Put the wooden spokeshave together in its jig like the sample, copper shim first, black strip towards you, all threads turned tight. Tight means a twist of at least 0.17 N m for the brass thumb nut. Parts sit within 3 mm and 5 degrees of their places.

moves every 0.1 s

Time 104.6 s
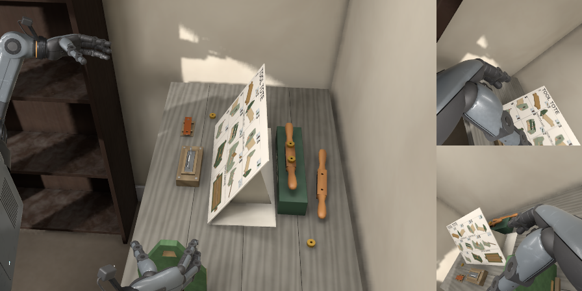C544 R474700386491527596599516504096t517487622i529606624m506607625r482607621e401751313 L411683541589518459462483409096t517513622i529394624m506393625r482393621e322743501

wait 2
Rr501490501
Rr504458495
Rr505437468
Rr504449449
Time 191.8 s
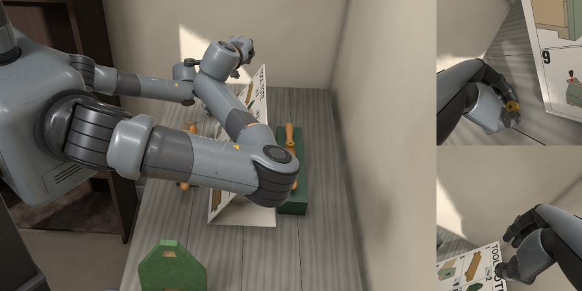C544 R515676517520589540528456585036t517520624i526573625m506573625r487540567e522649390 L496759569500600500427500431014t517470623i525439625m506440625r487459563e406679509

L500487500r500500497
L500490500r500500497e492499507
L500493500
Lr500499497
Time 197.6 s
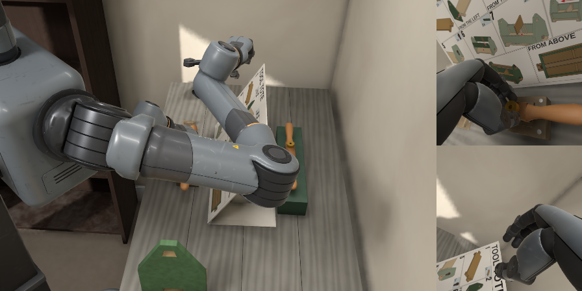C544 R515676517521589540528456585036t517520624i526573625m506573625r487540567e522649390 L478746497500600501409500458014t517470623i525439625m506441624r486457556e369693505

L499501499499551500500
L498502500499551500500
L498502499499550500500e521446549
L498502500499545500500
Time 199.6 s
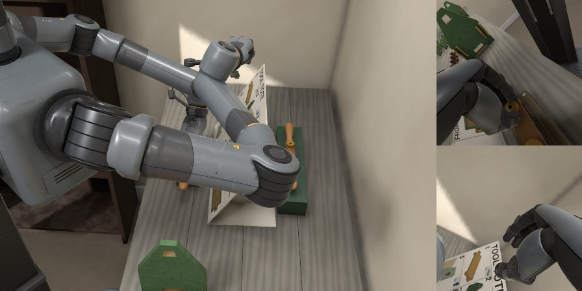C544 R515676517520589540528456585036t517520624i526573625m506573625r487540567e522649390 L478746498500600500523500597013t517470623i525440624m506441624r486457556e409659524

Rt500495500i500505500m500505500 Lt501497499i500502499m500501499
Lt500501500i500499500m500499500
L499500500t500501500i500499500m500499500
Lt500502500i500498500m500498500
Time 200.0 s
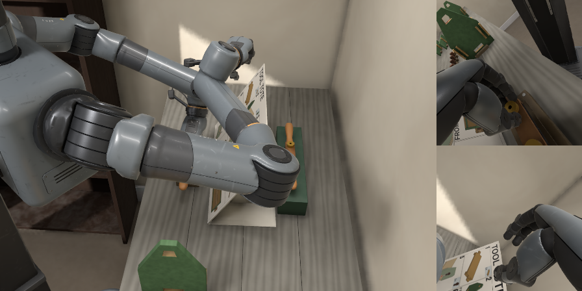C544 R515676517520589540528456585046t517516624i526578625m506578625r487540567e522649390 L478746497500600500523500597017t517472624i525438624m506439624r486457556e409659524

Lt500502500i500497500m500498500
Lt500505500i501493500m500493500r500501502
Lt500507500i501491500m500489500r500502505
Lt500504500m500492500r500503506
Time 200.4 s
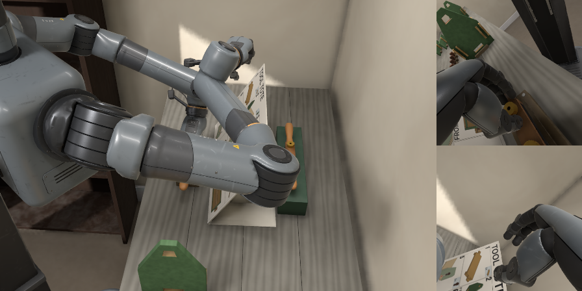C544 R515676517520589540528456585046t517515624i526578625m506578625r487540567e522649390 L478746498500600500523500597031t517478624i526430624m506430624r487458559e409659524

Lr500502507
Lr500501505
Lr500500504
Le502496501
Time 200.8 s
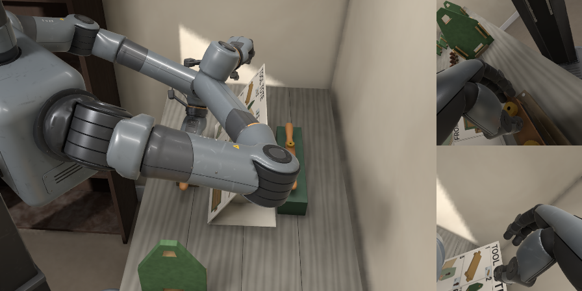C544 R515676517520589540528456585046t517515624i526578625m506578625r487540567e522649390 L478746497500600500523500597034t517479624i526428624m506428624r487460566e409659524

Le505492502
L500500500e507488502
R500500499 L500499500e507488502
R499504492 L500491500e501491504
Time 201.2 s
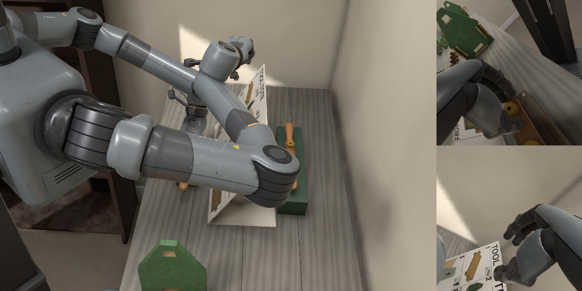C544 R515676517520589540528456585046t517515624i526578625m506578625r487540567e522649390 L478746497500600500523500597034t517479624i526428624m506428624r487460566e411655525

R498509483501501500500 L499482500
R502511470502503499500 L499476503500496500500
R507510459503505499500 L498475506500492500500
R512509452502506499500 L497474509500483500500
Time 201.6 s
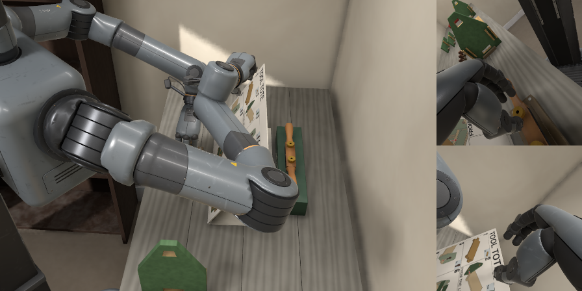C544 R517681503524588541532453582046t517515624i526578625m506578625r487540567e520650377 L478736499501600500515500599034t517479624i526428624m506428624r487460566e407650530

R514508450502507499500e489486452 L496473511500474500500
R514508450501508499500e487480454 L497475512500469500500e469481519
R512508450500509499500e485476458 L497480510499468500500e470480516
R510509449499511499500 L497484508499468500500
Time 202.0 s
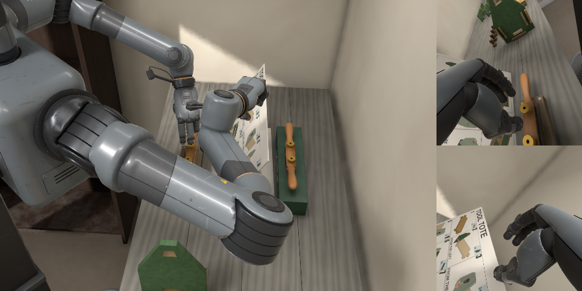C544 R523684481530587539541451577046t517515624i526578625m506578625r487540567e514643357 L477726504501600500470500595034t517479624i526428624m506428624r487460566e394642538

R509510448499512500500 L498487506500468500500
R505512449499512501500 L499488506500468501500
R500514450499512501500 L499490505500468501500
R494516456500512502500 L499493504500470500500e486478504
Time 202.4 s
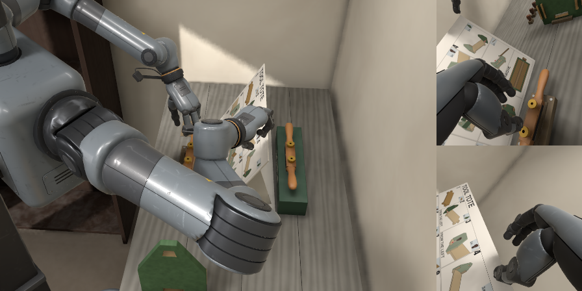C544 R524690459535588533554452569046t517515624i526578625m506578625r487540567e507628345 L476721506500600500430499571034t517479624i526428624m506428624r487460566e384634541

R490517464501511503500 L499494502500474499500e485486503
R487518471501510503500e490502489 L499495501500477500500e482504501
R484517479501509503500e481535478 L500498500500480500500
R484515485502508503500e468559469 L501500500500482500500
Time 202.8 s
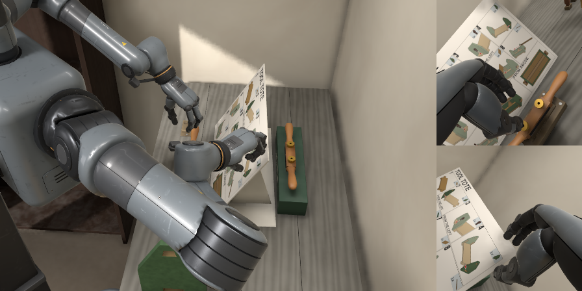C544 R518697449535589530565454560046t517515624i526578625m506578625r487540567e502629339 L476720507500600500411500545034t517479624i526428624m506428624r487460566e377633542

R485515486502508503500e461560472 L500501499500484500500
R483515487502508503500e464547480 L501501499500484500500
R473521492504509505500e467546491 L501503498500478500500
R462528497507511508500e466549498 L501505498501471499500
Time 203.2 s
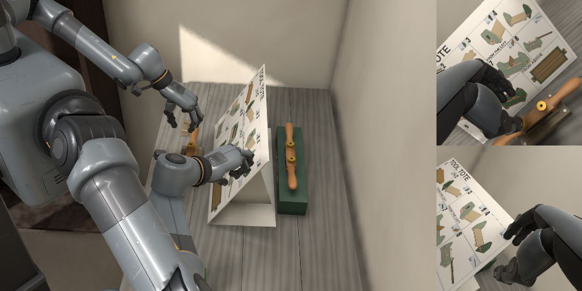C544 R508705444533589531575455549046t517515624i526578625m506578625r487540567e486652330 L476721506499600500402499517034t517479624i526428624m506428624r487460566e373642541

R457530504509512508500e464553505 L501506498501468499500
R456529509509512508500e463551511 L502506496500467499500
R457529514510511506500e462548517 L502507496500467500500
R459529518511511504500e462544521 L502507496501468500500
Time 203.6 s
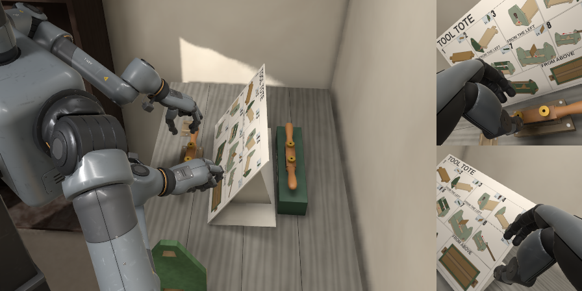C544 R490718448531587538586458528046t517515624i526578625m506578625r487540567e470674334 L476724505500600499405500470034t517479624i526428624m506428624r487460566e371657536

R460528522511511501500e462541527 L502508496501468500500
R461528525511511497500e464538533 L502507496501468500500
R462528528510511494500e466535540 L501507496500468500500
R465528530509510493500 L501508496500468500500
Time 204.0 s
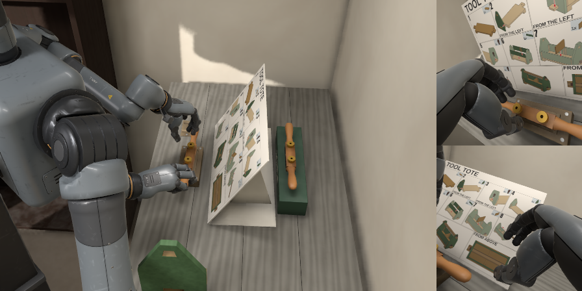C544 R473730459543578545586450506046t517515624i526578625m506578625r487540567e454691348 L477727503501600499430500429034t517479624i526428624m506428624r487460566e377669529

R473528531507509493500 L502508495501468500500
R483527528506507494500 L502508495501468501500e527520479
R494522521504505497500 L502508495500468501500e528516479
R503516512 L503508496500468501500e525516476
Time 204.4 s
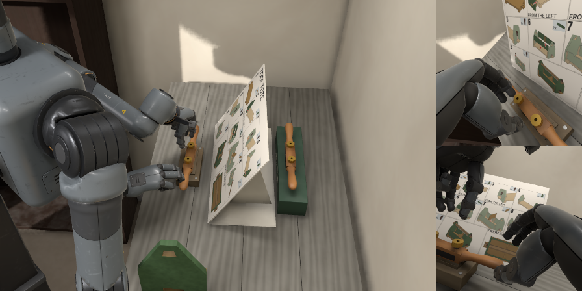C544 R468740470553571546582444493046t517515624i526578625m506578625r487540567e446700366 L477730501501600499471500404034t517479624i526428624m506428624r487460566e387679520

R505509505 L502508495500468501500e523518472
L502507495501469500500e522516471
L501507495501471500500e520512474
R500500499 L501507495500474500500e527489497
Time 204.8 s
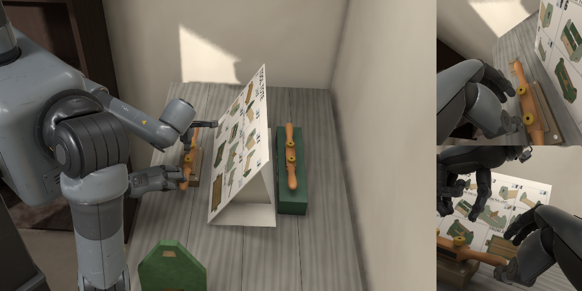C544 R469742471552572546583444493046t517515624i526578625m506578625r487540567e446700368 L478734499500600499516499401034t517479624i526428624m506428624r487460566e396685509

L501508496500474500500e536467517
L501507499501471501500e538462516
L501508499500472501500e530473504
L501508498500479500500e518488496
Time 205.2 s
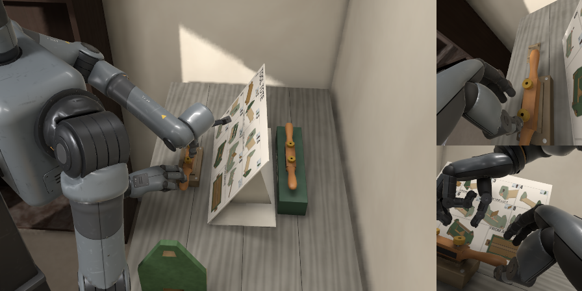C544 R469742471552572546583444493046t517515624i526578625m506578625r487540567e446700368 L479737498500600501553500415034t517479624i526428624m506428624r487460566e411673513

L500506498500487500500e509497495
L499503499
L499500501499499500500
hold
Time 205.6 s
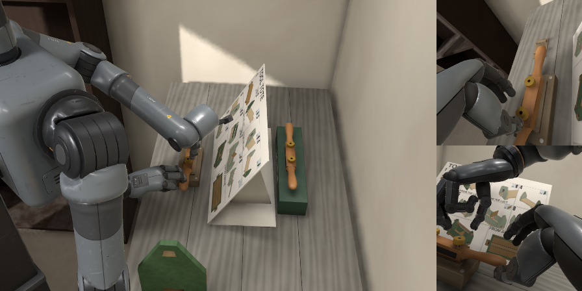C544 R469742471552572546583444494046t517515624i526578625m506578625r487540567e446700368 L478738498500600500559500419034t517479624i526428624m506428624r487460566e413672512

hold
R505507503500501500500
R510513507500502500500
R512515510500502500500
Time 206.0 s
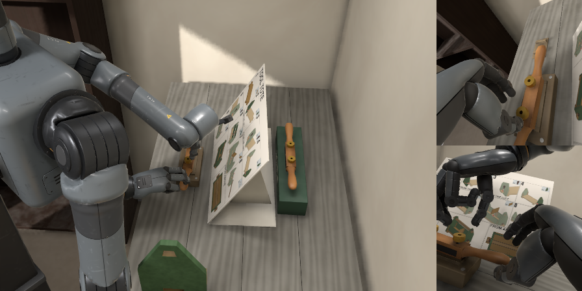C544 R472745473553572545582444492046t517515624i526578625m506578625r487540567e446701370 L478738497500600500559500419034t517479624i526428624m506428624r487460566e413672512

R511514510
R509512508
R507510506
R504506503 L500500499
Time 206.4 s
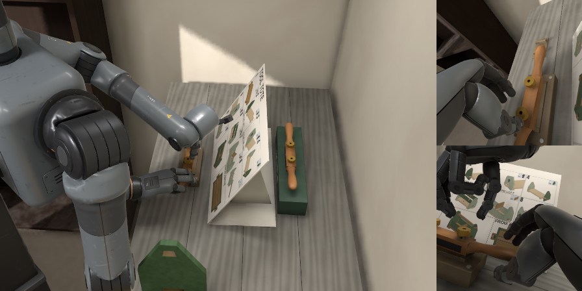C544 R476750476553572545582444491046t517515624i526578625m506578625r487540567e447702375 L478738498500600500559500419034t517479624i526428624m506428624r487460566e413672512

hold
hold
hold
Le503496502
Le506489505
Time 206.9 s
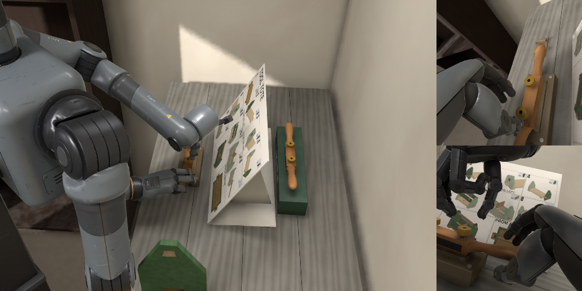C544 R476750476553572545583444492046t517515624i526578625m506578625r487540567e448702375 L478738497500600500559500419034t517479624i526428624m506428624r487460566e413672512

Le508484507
L500500501
hold
hold
hold
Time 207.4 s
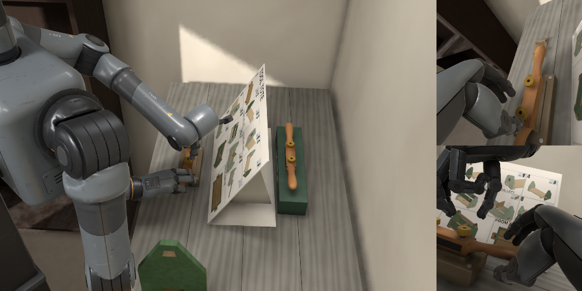C544 R476750476553572545583444492046t517515624i526578625m506578625r487540567e448702375 L479738498500600500559500419034t517479624i526428624m506428624r487460566e415668514

Rt500508500i499494500m500494500 L500501500t500498500
Rt500513500i499489500m500489500 L501503500t501492499i500503500m500503500r500500499
Rt500509500i499491500m500491500 L501507499t500497499i500501500m500501500r500500501
Rt501510498i500495499m500495499r500500499 L501509500500500501500t500492498i500504499m500504499r500500499
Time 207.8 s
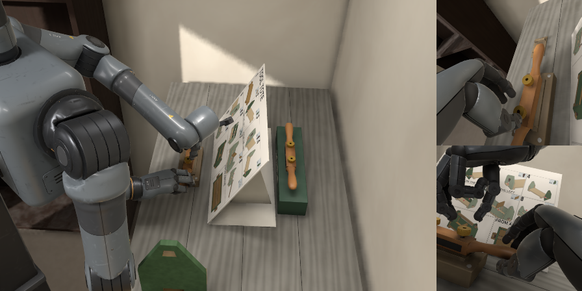C544 R476750476553572545583444492026t517526624i525568625m506568625r487540567e448702375 L479740497500600500559500419027t517474623i526430624m506430624r487460567e415668513

Rt500501500i500497500m500498500r500501500 L501510500t500503500i500499500m500500501r500500501
Rt500503499i500497499m500497499 L500509500t500504501m500499501
Rt501516495i499490498m500491497r500500498 L500508499i500498501
Rt503529488i499485495m500485494r500500497 L500506500
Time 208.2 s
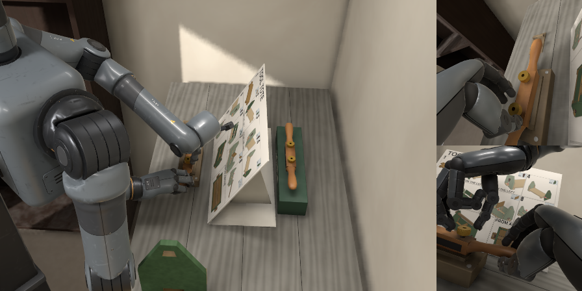C544 R476750476553572545583444492017t517531622i525562624m506567624r487541565e448702375 L479744497499600500559500419030t517476623i526429625m506430625r487460567e416669511

Rt503528489m500485494 L500504500
Rt503524491m500484494r500500497 Le502498501
Rt502516495i500494499m500487496r500500497 L500501500
R500500499t502509498i500497500m500492498
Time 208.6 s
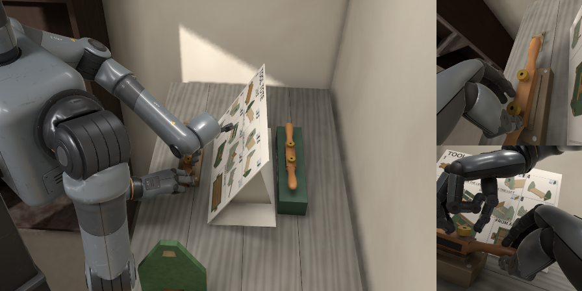C544 R476750476553572545582444492015t517532622i525561623m506567625r487541561e448702375 L479745497500600500559500419031t517477624i526429625m506429625r487460567e416669511

Rt501506498i500499500m500493497r500500497
R500500500t501504499i500501500m500495498
Rt501503499r500501497
Rt500502500i500502501m500496499 Lt500497500i500504500m500503500
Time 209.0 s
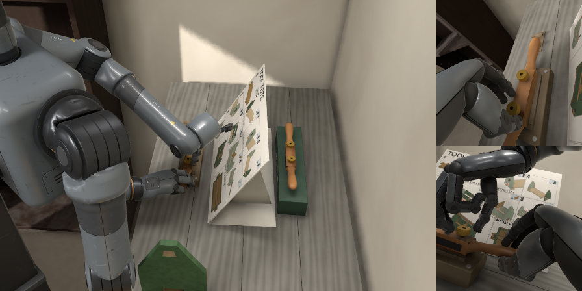C544 R476750476553572545582444492018t517530623i525562624m506567625r487541558e448702375 L479745497499600500559500419031t517477624i526429625m506430625r487460567e416669511

Rt500501500r500501499 L499501500500502500500t500495500i499506500m500506500
Rt500503499 L499502500500504500500t500495500i499506500
L499503500500505500500t500496500i499506500m500506500
Ri500498500m500496499r500500501 L500502500500506500500t500496500m500505500
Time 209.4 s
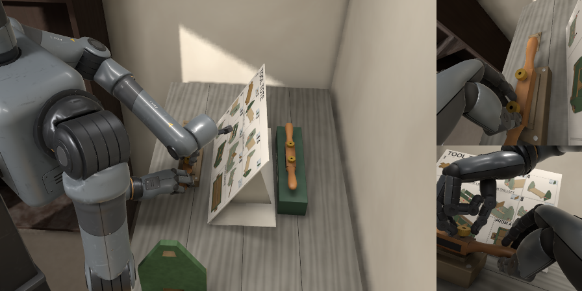C544 R476750476553572545583444492019t517529623i525563625m506566625r487542558e448702375 L479746497499600500554500416019t517472624i525437625m506437625r487460567e416669512

Rt500504500 L500501500500508500500t500497499i500502499m500502499r500500499
Rt500505499i500498499m500495498 L500501500500510500500t501488496i500506497m500505497r500500497
L500501500500517500500t501483494i499508497m500506496
Rt500504500m500496499 L500500500500526500500t501482494i499509497m500507497r500500497e495487515
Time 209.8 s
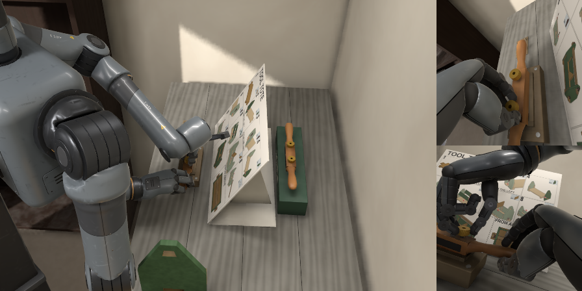C544 R476750476553572545583444492018t517529623i525562624m506566625r487542559e448702375 L479746497499600500535500406014t517469623i525438624m506439623r487460564e415668514

Rt500503500i500501500r500500501 L499500501500539500500t502478492i499511496m500509496r500500497
Rt500504499 L499500501499549500500t502475490i499514495m500511495r500500497e487474528
Rt501503499i500500501r500500501 L499500500499554500500t503472488i499514495m500512494r500500497
Rr500500501 L499500500499555500500t503471488i499515495m500513494r500500497e484467528
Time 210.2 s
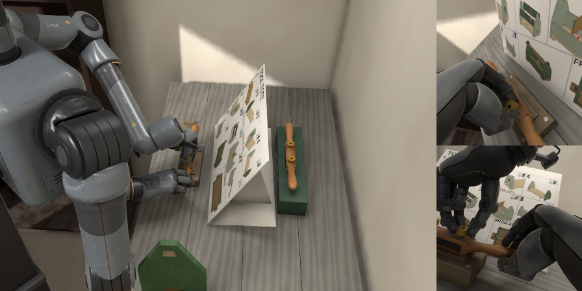C544 R476750476553572545583444492019t517529623i525563625m506566625r487542560e448702375 L479746497500600501464500407012t517468622i525439624m506439623r487460561e410658524

Rt500502500m500497499r500499502 L499500500499555500500t503472488i499514495m500512494
Rt500501500r500499502 L499500500499555500500t503474489i499513495m500511495r500499497e482466523
Ri500501500m500498499r500499502 L499500500498556500500t502477491i499512496m500510496
Rr500500502 L500500500498555500500t502479492i499511496m500509496e485472514
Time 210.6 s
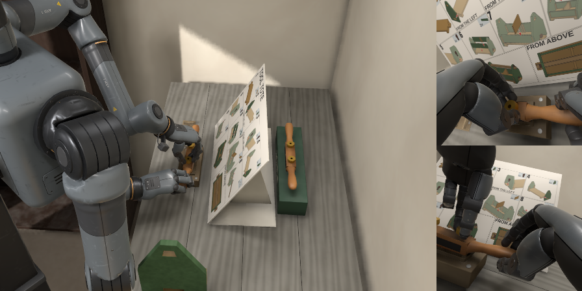C544 R476750476553572545582444492020t517528624i525563625m506566625r487541562e448702375 L479746497500600501408500462012t517468622i525439624m506439623r487459557e403644534

Rr500500502 L500500499499555500500t502481493i499510496r500499499
Rt500501500r500500502 L500500499499556500500t501482494i499509497m500508497
L499500499498556500500t501483494r500499499
Rr500500501 L499500500498556500500
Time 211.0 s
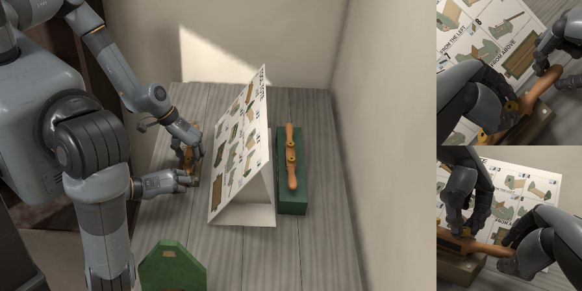C544 R476750476553572545582444492021t517527624i525563625m506566624r487541564e448702375 L478746497500600501409500542013t517468622i525439624m506439624r486458556e399638537

Rr500500501 L499500500499555500500t502483494r500499500
L500500499499556500500e521510489
L500500499499555501500
Rm500499500 L499500499499555501500
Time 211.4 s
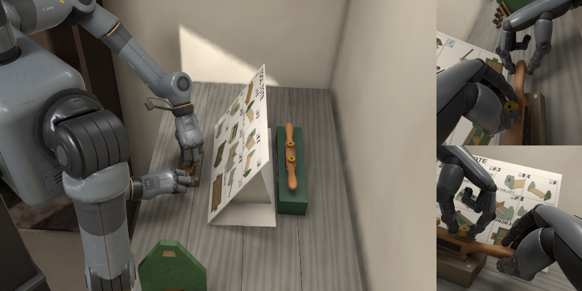C544 R476750476553572545582444492021t517527624i525563625m506566624r487541565e448702375 L478746497501600501469500595013t517468622i525439624m506439624r486457557e407641533

L500500499500555501500t502482494
L499500499500556501500
L499501500500555501500
L500500499500556501500e533517460
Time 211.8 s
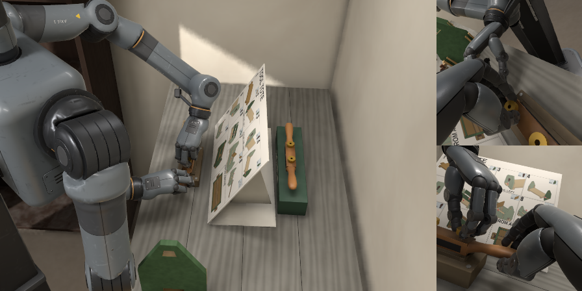C544 R476750476553572545583444491021t517527624i525563625m506566625r487541565e448702375 L478746498501600500548500588013t517468622i525439624m506439624r486457557e423646520

L500500499500556501500e526517461
L500501500500555500500
L500501500501555500500e518503471
L499501500501555500500
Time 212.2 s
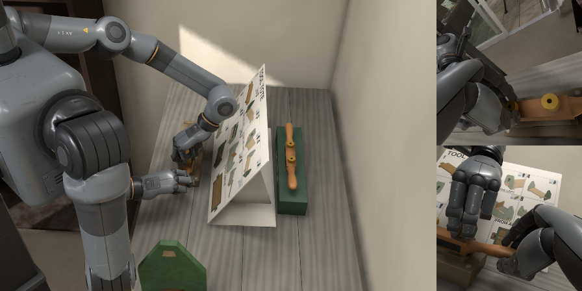C544 R476750476553572545583444491021t517527624i525563625m506566625r487541565e448702375 L478746497500600500597500525013t517468622i525439624m506439624r486457557e432650506

L499501500501555501500e512490485
L499501500500556501500t503481493i499509497e508486493
L500501500500555500500
L500501500500551500500e503482504
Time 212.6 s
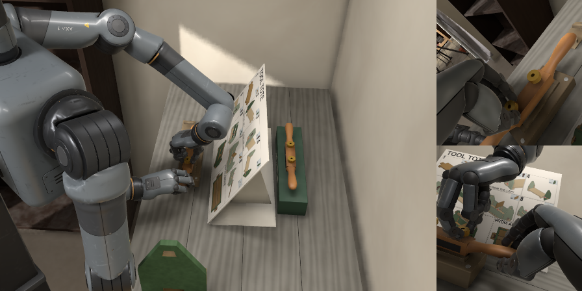C544 R476750476553572545583444491021t517527624i525563625m506566625r487541565e448702375 L479746497500600500584500446013t517468622i525439624m506439624r486457557e437644502

L499501501500532500500t502480493i499510497m500509496
L499501501500512500500
Li499510496
hold
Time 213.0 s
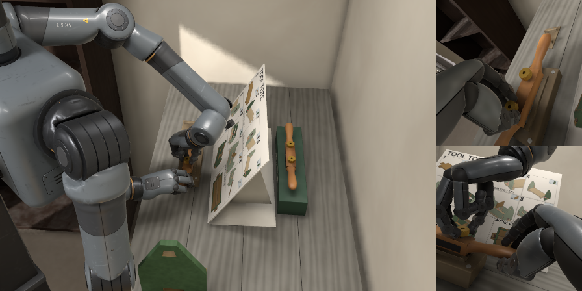C544 R476750476553572545583444491021t517527624i525563625m506566625r487541565e448702375 L479746497500600500572500430012t517468622i525439624m506439624r486457557e437641503

Lt501485495i499507497m500506497
L500500500500498500500t500495499i500502500m500502499
L500499500t500501500i500499500m500499500
L500499500500496500500t500501500i500499500m500499500
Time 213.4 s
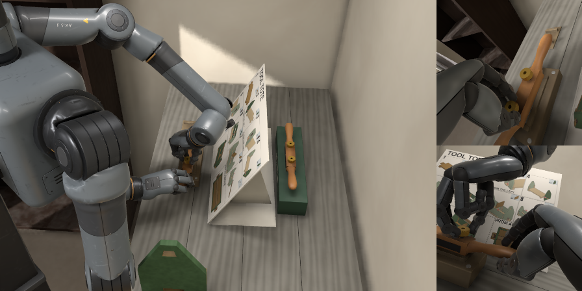C544 R476750476553572545583444492021t517527624i525563625m506566625r487541565e448702375 L479746497500600500573501431016t517470623i525438624m506438624r486457557e437641503

L500498500500494500500t500501500i500498500m500498500
L500497499500489500500t500501500i500498500m500498500
L500497500500482500500t500505500i501494500m500494500r500501501
L500498500500472499500t500506500i501494500m500494500r500501505
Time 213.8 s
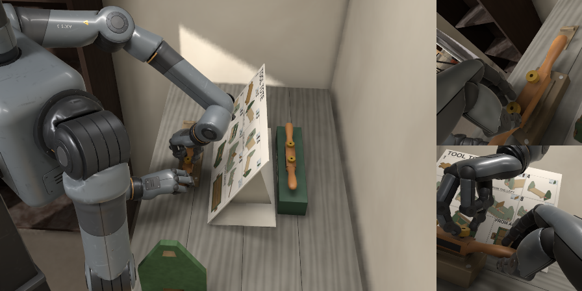C544 R476750476553572545583444492021t517528624i525563625m506566625r487541565e448702375 L479745497500600501586501448024t517474623i525434624m506434624r486458557e436643503

L500500500500462499500m500495501r500503507
L500500500500452500500i500497501r500502507
L499500500500445500500t500500501r500501505
L499500500500443500500m500499500
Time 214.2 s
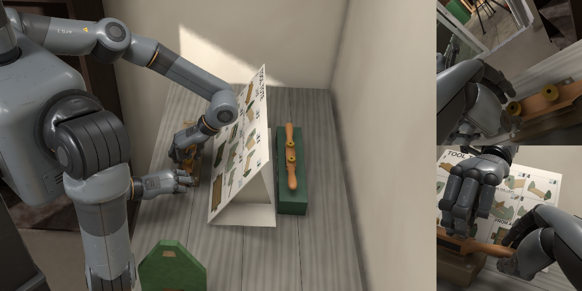C544 R476750476553572545583444492021t517528624i525563625m506566625r487541565e448702375 L478745497500600501598500519031t517477623i526429625m506430625r487460565e433651504

L499500500500442499500
L499500500500442499500r500500501
L499500500500442500500
L500500499500442500500
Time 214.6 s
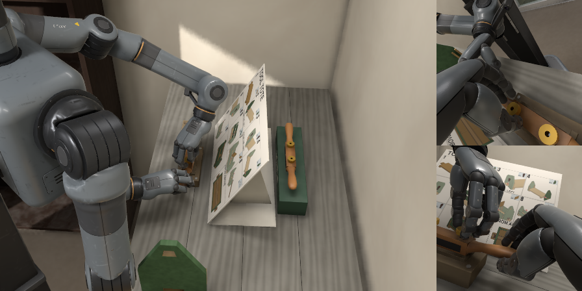C544 R476750476553572545583444492021t517528624i525563625m506566625r487541565e448702375 L478745497499600501549500587031t517477624i526429625m506429625r487460566e422655516

L500500499500442499500
L500499499500442499500
L500499499500442499500
L500499498500442498500
